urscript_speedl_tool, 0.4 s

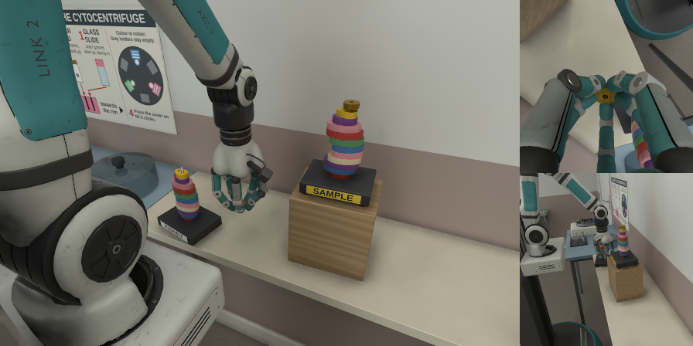R -52 401 547, 1 100 0, -94 0 35, 20, tips 0 -15 146, 13 -4 146, 10 14 147, -12 17 147, -18 -6 147. Camera 523, -2 51 86, 100 3 0

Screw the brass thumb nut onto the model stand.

speedl(in_tool([-0.023, 0.120, -0.121, 0.00, 0.00, -1.51]), a=5)
rq_move(248)
set_thumb([-0.003, 0.009, -0.003])
set_index([-0.007, 0.000, -0.007])
set_middle([-0.005, -0.005, -0.007])
set_ring([0.002, -0.006, -0.005])
set_little([0.008, 0.005, -0.005])
